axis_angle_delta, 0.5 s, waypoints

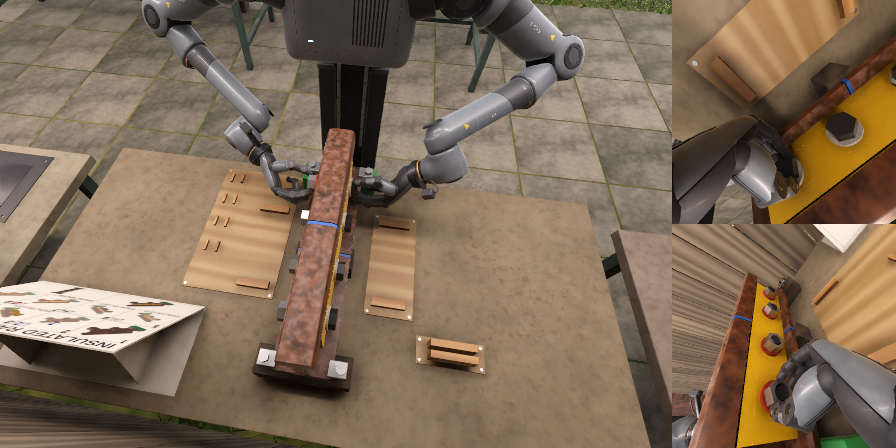R 330 -62 113, 1 100 0, 88 -1 -47, 29, tips 15 23 123, 25 68 124, 6 69 124, -13 40 61. L 333 64 114, -1 -100 0, -5 0 100, 27, tips 17 -24 123, 25 -66 124, 6 -68 124, -13 -40 61. Base. Camera 840 87 795, -51 -8 -86, -15 99 0

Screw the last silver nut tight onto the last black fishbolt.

right position: 0.1 0.1 -0.3; rotation: 0.00 1.00 0.00 58.1; gripper: 1.4; thumb: 0.6 3.1 -1.0; index: -0.1 -1.5 -0.4; middle: 0.0 -1.3 -0.5; ring: 0.0 0.1 -0.3
left position: 0.0 -0.1 0.0; rotation: 0.00 -1.00 -0.01 42.1; gripper: 1.2; thumb: 0.2 -3.0 -1.1; index: -0.1 1.2 -0.4; middle: 0.0 1.5 -0.6; ring: 0.0 -0.1 -0.4
base: 0.0 0.0 0.0
